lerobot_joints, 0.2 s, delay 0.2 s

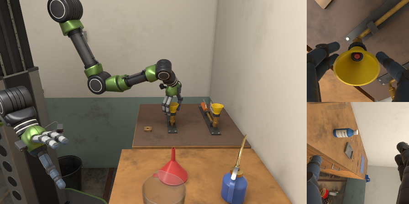R joints 15 -20 137 -1 -81 0, 487 -342 234, 93 -27 -24, 23 -7 97, 126, tips 0 -75 146, 12 74 147, -12 74 147. L joints 5 16 95 -34 -89 -125, 576 322 117, 0 0 -100, 40 92 0, 63, tips 0 41 145, 12 -39 147, -12 -39 147. Torso joints 682. Base. Camera 876 -668 582, -35 86 -38, 93 38 -1
{"right_j1.pos": 15.4, "right_j2.pos": -20.5, "right_j3.pos": 137.3, "right_j4.pos": -0.6, "right_j5.pos": -80.9, "right_j6.pos": 0.4, "right_grip.pos": 100, "right_thumb_x.pos": 0.0, "right_thumb_y.pos": -74.9, "right_thumb_z.pos": 145.6, "right_index_x.pos": 11.5, "right_index_y.pos": 73.7, "right_index_z.pos": 146.7, "right_middle_x.pos": -11.5, "right_middle_y.pos": 73.7, "right_middle_z.pos": 146.7, "left_j1.pos": 5.2, "left_j2.pos": 16.1, "left_j3.pos": 94.6, "left_j4.pos": -34.0, "left_j5.pos": -89.3, "left_j6.pos": -124.8, "left_grip.pos": 50, "left_thumb_x.pos": 0.0, "left_thumb_y.pos": 40.8, "left_thumb_z.pos": 145.3, "left_index_x.pos": 11.5, "left_index_y.pos": -39.1, "left_index_z.pos": 146.9, "left_middle_x.pos": -11.5, "left_middle_y.pos": -39.2, "left_middle_z.pos": 146.9, "t1.pos": 681.7, "forward.pos": 0.0, "left.pos": 0.0, "turn_left.pos": 0.0}

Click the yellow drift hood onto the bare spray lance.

{"right_j1.pos": 15.5, "right_j2.pos": -20.5, "right_j3.pos": 137.2, "right_j4.pos": -0.4, "right_j5.pos": -80.9, "right_j6.pos": 0.4, "right_grip.pos": 100, "right_thumb_x.pos": 0.0, "right_thumb_y.pos": -74.8, "right_thumb_z.pos": 145.6, "right_index_x.pos": 11.5, "right_index_y.pos": 73.6, "right_index_z.pos": 146.8, "right_middle_x.pos": -11.5, "right_middle_y.pos": 73.6, "right_middle_z.pos": 146.8, "left_j1.pos": 5.2, "left_j2.pos": 15.1, "left_j3.pos": 90.6, "left_j4.pos": -34.1, "left_j5.pos": -85.3, "left_j6.pos": -122.1, "left_grip.pos": 59, "left_thumb_x.pos": 0.0, "left_thumb_y.pos": 46.3, "left_thumb_z.pos": 145.1, "left_index_x.pos": 11.5, "left_index_y.pos": -45.1, "left_index_z.pos": 146.7, "left_middle_x.pos": -11.5, "left_middle_y.pos": -45.3, "left_middle_z.pos": 146.7, "t1.pos": 681.7, "forward.pos": 0.0, "left.pos": -0.1, "turn_left.pos": 0.0}
